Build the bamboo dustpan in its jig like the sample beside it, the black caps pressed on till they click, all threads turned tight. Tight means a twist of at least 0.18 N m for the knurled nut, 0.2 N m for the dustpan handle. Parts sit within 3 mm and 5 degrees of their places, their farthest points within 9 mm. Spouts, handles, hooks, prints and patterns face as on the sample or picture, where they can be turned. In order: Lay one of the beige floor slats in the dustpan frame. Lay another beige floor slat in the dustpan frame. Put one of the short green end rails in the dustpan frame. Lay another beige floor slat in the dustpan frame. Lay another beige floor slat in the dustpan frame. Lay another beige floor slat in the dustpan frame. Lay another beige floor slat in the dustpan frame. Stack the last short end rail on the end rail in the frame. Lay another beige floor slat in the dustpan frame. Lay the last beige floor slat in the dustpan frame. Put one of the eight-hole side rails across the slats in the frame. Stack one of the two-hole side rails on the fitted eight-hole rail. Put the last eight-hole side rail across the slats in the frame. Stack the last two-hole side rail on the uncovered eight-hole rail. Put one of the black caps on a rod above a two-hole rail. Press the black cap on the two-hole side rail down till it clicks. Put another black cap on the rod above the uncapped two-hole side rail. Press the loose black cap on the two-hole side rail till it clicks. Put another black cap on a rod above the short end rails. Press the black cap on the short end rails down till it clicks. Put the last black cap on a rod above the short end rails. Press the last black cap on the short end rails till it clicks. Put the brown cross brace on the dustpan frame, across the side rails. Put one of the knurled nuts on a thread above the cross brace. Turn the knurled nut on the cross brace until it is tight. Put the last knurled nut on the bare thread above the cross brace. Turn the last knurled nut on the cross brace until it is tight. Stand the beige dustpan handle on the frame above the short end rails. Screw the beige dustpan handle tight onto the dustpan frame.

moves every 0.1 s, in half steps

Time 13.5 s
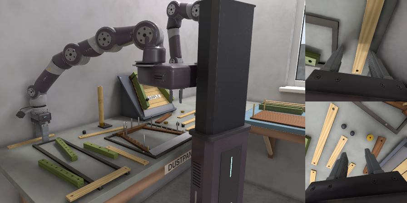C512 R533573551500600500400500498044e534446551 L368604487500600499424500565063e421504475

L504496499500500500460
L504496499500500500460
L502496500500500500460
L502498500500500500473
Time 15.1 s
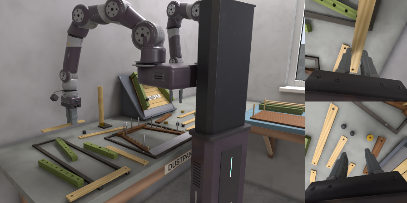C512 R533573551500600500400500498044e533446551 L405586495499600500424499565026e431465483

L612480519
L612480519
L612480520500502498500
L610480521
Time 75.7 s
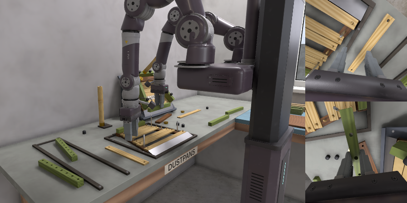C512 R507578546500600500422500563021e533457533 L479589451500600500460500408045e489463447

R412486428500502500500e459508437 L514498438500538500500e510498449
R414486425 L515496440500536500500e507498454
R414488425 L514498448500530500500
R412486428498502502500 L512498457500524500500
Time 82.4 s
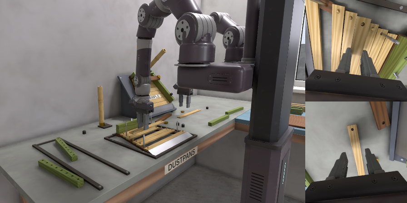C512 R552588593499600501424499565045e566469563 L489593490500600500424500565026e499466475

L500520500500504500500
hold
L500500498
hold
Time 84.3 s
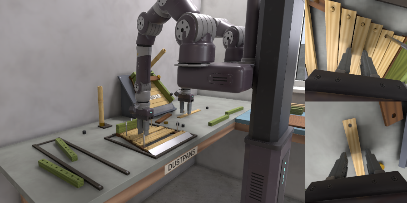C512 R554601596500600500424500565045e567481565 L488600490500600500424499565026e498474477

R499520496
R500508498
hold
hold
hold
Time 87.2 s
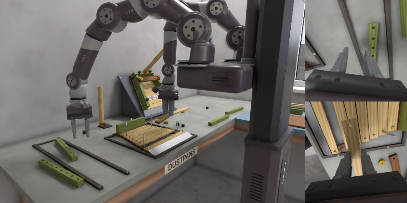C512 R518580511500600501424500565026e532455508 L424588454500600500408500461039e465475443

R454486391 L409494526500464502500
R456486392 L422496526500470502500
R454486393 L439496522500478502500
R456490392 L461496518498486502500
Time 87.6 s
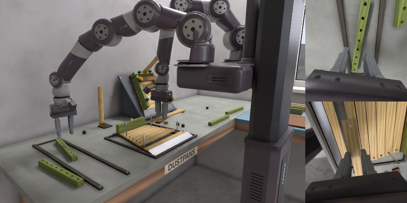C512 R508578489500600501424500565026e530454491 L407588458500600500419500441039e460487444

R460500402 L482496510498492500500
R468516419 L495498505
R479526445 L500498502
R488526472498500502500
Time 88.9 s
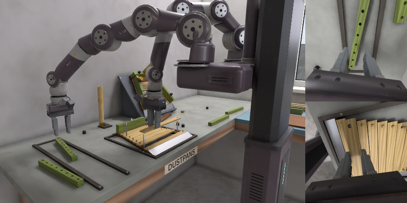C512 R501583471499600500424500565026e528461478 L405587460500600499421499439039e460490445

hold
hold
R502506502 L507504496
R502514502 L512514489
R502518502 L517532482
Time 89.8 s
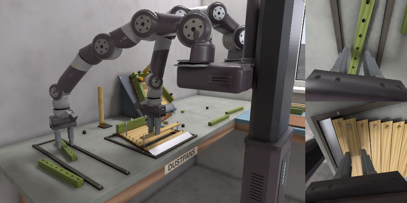C512 R501592471499600500424499565026e526468478 L408601456500600499421500439039e460498444

R504548501 L502520500
R502538500 L502508500
R502524500 L502500500500500502500
R502510500
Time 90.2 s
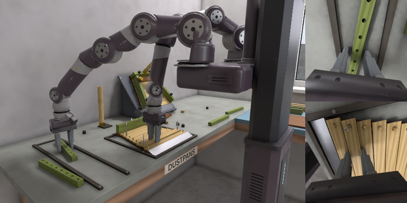C512 R501599471499600500424499565026e525476477 L408603456500600499421499439039e461501443

hold
hold
R502498502500500500513 L502496502500500500461
hold
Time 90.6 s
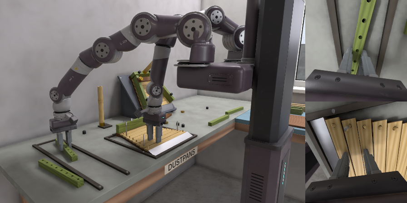C512 R501599471499600500424499565039e525477477 L408602456500600499421499439021e461501443

hold
hold
Re508504500 Le502504500
hold
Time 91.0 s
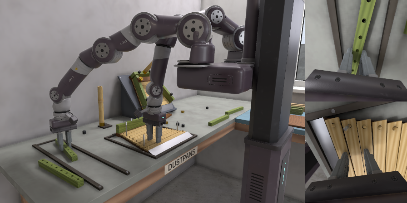C512 R501599471499600500424499565039e525477478 L408602456500600499421499439021e461501443

hold
hold
L504498499
hold
hold
hold
R502500500
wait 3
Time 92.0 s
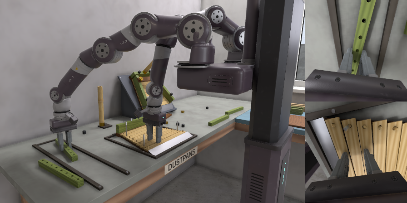C512 R501599471499600500424499565039e525477478 L408602456500600499421499439021e461501443

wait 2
R502490500 L502488500
R502476500500500502500 L502476500
R510452508502500502500 L514454507
R522428520 L534436518502498500500
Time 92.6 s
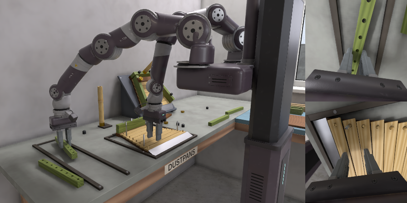C512 R501595472498600501424498565039e527472478 L408599456500600499421499439021e461496444

R543426540 L559432531
R565442560500502498500 L584444542500498500500
R580464576 L598458550500496498500
R585482581 L603466555500496498500
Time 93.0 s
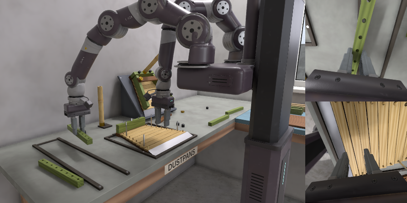C512 R512583483498600500424499566039e531458486 L423587464499600500422499437021e467476449

R586492583502502500500 L603470555500496498500
R588496582 L602472553500494498500
R588496582500502500500 L604472553502492498500
R588496582500502498500 L604470553502492498500
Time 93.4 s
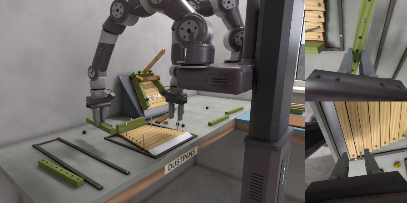C512 R529582500498600500425498566039e542456499 L443582476499600500425499434021e477465457

R586496583502502498500 L603472555500492498500
R586496583 L601472555500490498500
R588496582502502500500 L602472553500488498500
R586496583e576498562 L602472553502488498500
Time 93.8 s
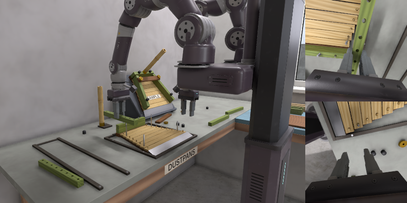C512 R547581518498600500426498567039e557455514 L464576487499600499430499429021e489457465

R584496583502502498500e571500561 L602472553502488500500
R584496583502502498500e571500559 L601472555502486500500
R584498583e587504538 L602472553500486498500e537484523
R584498583502502500500 L602472553500484498500
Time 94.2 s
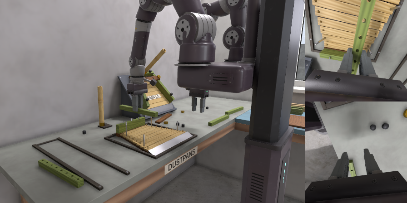C512 R563581535499600501427499568039e570455527 L484571498499600500437499422021e502450472

R589494586 L604472553500482498500
R589492588 L602472553502482498500
R590496584502502500500 L600488551502482498500
R587498580 L594508551502482498500
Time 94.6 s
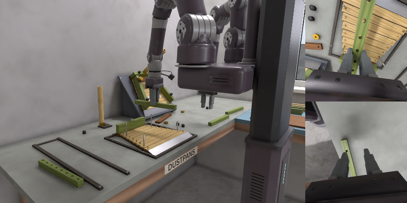C512 R581580552497600500428498569039e587456533 L504566509499600500447499415021e516447478

R586498583502502498500 L571532539502486498500
R584498585502502498500 L543552522
R586496583502502498500 L518552509500496500500
R585496581502502498500 L506536501500498500500
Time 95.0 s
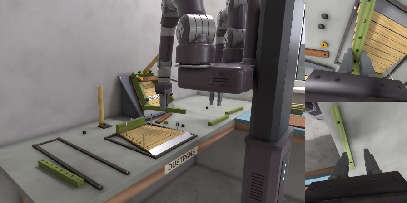C512 R598580570498600500429498570039e598459541 L515575515500600499453499412021e522455484

R585496581502502498500 L502518498
R586496583502502498500
R586496583502502498500
R586496583502502498500
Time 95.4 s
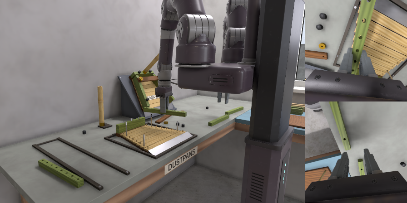C512 R615579587498600501430498571039e608464549 L515578515500600499453499412021e521457485

R586496583502502498500
R586496583
R583500581502502500500 L500498498
R583504579502502500500
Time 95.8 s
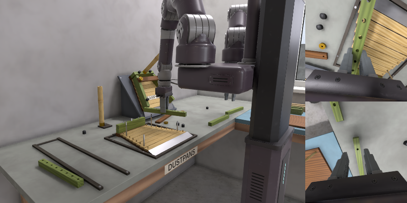C512 R632579605498600500430499572039e618474557 L515578515500600499453499412021e521457485

R573514569
R556526554502502498500e531570533 Le501500504
R535530534
R518526517e511534516
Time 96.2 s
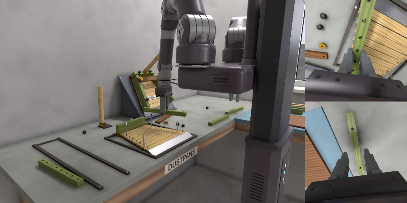C512 R644584617499600500431499573039e624487563 L515578515500600499453499412021e521457485

R507516503502500498500
hold
hold
hold
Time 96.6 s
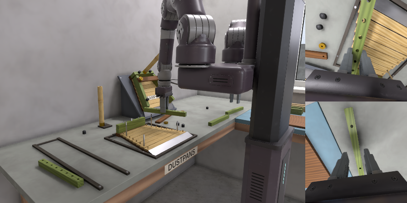C512 R645586617500600501431499573039e624488564 L515578515500600499453499411021e521457485

hold
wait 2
R499496496 L497498496
hold
hold
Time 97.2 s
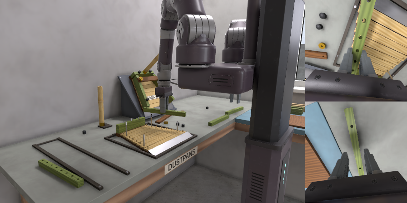C512 R645586617500600501431499573039e624488564 L514578515500600499453499412021e521457485

hold
R500506498 L501506496
R502518500 L501512496
R504536501 L499514496
R504548501 L500516498
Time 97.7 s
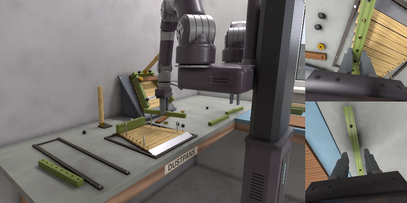C512 R645590618500600501431499573039e625493564 L514580515500600499453499412021e521459486

R502552500 L499524496
R502544498 L501532496
R502532498 L500542498
R500518498 L500548498
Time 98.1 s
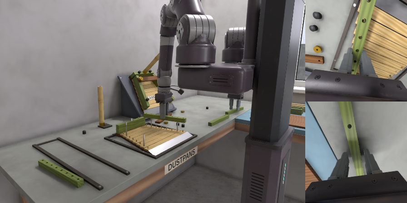C512 R646600618500600500431499573039e625503564 L514587515500600499453499412021e520465488

R500506498 L500550498
R499500496 L500546498
L500534498
L501520496
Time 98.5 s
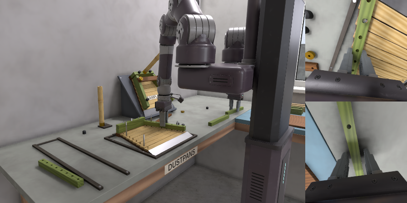C512 R646601618500600501431499573039e625504564 L514597515500600499453499412021e520473491

L502508498
hold
L500498498
hold
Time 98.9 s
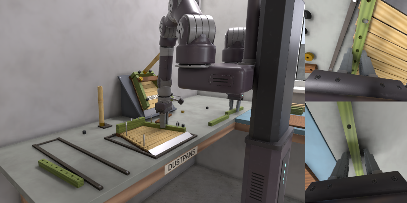C512 R646601618500600501431499573039e625504564 L514598515500600499453499412021e520475491

R499498496500500500461 L500498498500500500512
hold
hold
hold
R500494498 L500496498
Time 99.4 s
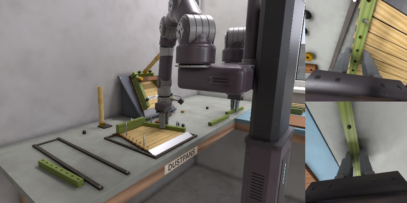C512 R646601618500600501431499573021e625504564 L514598515500600499453499412033e520475491

R500484498e503480505 L499486496
R497470496502498500500 L497474495500500500506e504482481
R485452485502492500500 L486456482502500500500
R465440468500486500500 L471446465502502500500
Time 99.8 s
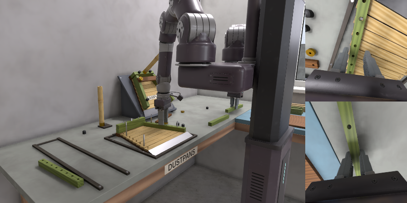C512 R644595617500600502429499570021e625496565 L513591513500600500453500412039e519470488

R441444449498476500500 L450456443
R422460434498468500500 L432474426500502500500
R410476428498464500500 L423488420500504500500
R408484429498462500500 L420496418
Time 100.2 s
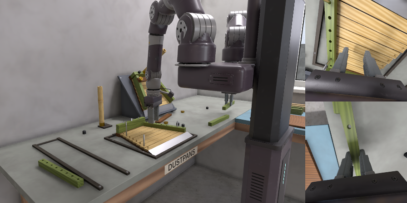C512 R628588604500600501415500553021e617477562 L499586498500600501451501413039e510463480

R410488426498462500500 L422500416498504500500
R412488426498462500500 L422500416
R410488426498462502500 L422500414498502502500
R410488426498462502500 L422500416500504502500
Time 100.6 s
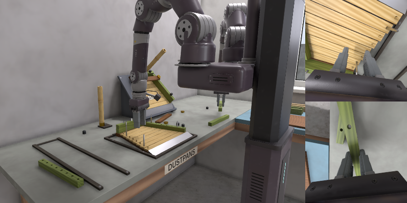C512 R609586589500600501404500528021e607467558 L483587482500600501449501414039e496461469

R410488426500462502500 L422500416
R410488428500462500500 L422500416498504502500
R410490428498462500500 L422500414
R412490428498462502500 L422500414498504500500
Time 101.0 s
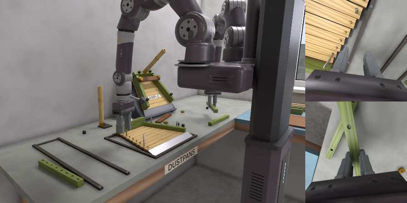C512 R591584575501600501400501501021e594461554 L467587465500600501447501415039e485462456

R412488428498462502500 L420500416
R412488428500462502500e429484463 L420500416498504502500
R410490428500462500500e427488460 L422500414
R410490428498462500500e426488458 L422500414498502500500
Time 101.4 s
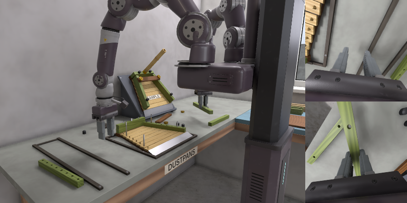C512 R573582560500600501403501475021e580458546 L451587448500600501445501416039e476463442

R411488430498462500500e426488456 L420500416498504500500
R413490430498462502500 L422500418
R413490430500462502500 L422500418498504502500
R412490428498464500500 L422498418
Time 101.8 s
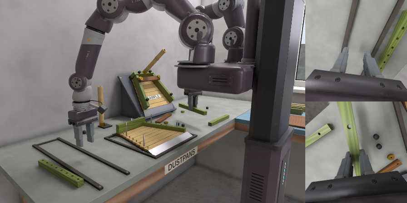C512 R555581545500600501413500450021e565455537 L435587431500600501443501418039e469467430

R411490430498462500500 L424500417500504502500
R409490432500462502500 L427500423
R411490432500462502500 L438498433498502500500
R411488432498462500500 L451498447
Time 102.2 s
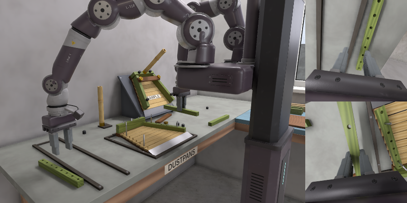C512 R536579531500600501429501429021e552454524 L421587416501600501442501419039e464474420

R411490432498462500500 L466498464498502500500
R415490433498464502500 L481498477
R427492443498470502500 L494498489
R442492452498476502500
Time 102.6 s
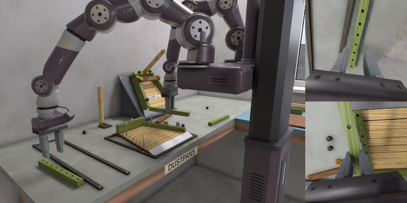C512 R520577518500600501448500415021e544454512 L417588411501600500441501419039e463477417

R459494467498482502500 L502498502
R476496480498488500500
R488498490
hold
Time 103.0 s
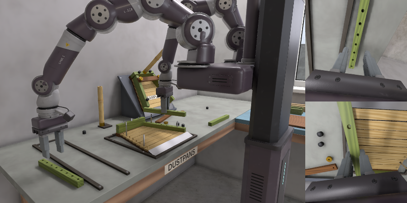C512 R515577514500600500454500411021e541455508 L417588412501600500441501419039e463477417

hold
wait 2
R502498502
R505498503 L504496501
L505496503
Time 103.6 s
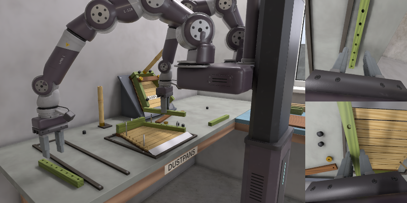C512 R515577514500600500454500411021e541455509 L417587412501600500441501419039e463477417

hold
hold
hold
R502506502 L507504496
R502512502 L513514491
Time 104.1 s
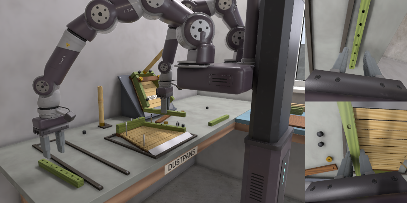C512 R515578514500600500454500411021e541455509 L418588412501600500441501419039e463477417

R502514500 L520532486498500500500
R502516500 L524546485
R504524499 L520552488498500502500
R502534502 L511548494
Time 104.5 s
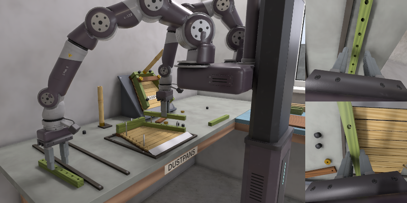C512 R515582514500600500454500411021e539459509 L422598409500600499441500419039e463483415

R502542502 L504534499
R502544500 L502520502
R504534499 L502508502
R504522499
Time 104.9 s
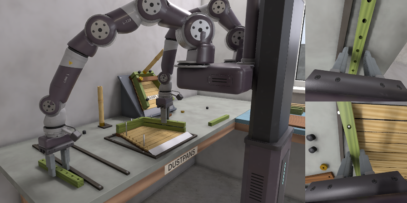C512 R515591514500600500454500411021e537467510 L422602409500600499441499419039e462488415

hold
hold
hold
R502498502500500500513 L502498500500500500461
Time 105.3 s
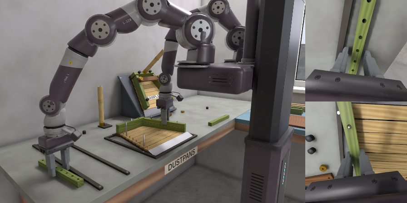C512 R515592514500600500454500411021e536468510 L422602409500600499441499419038e462488415

hold
hold
R502500500
R502492500 L502490500
R502480500 L502480500
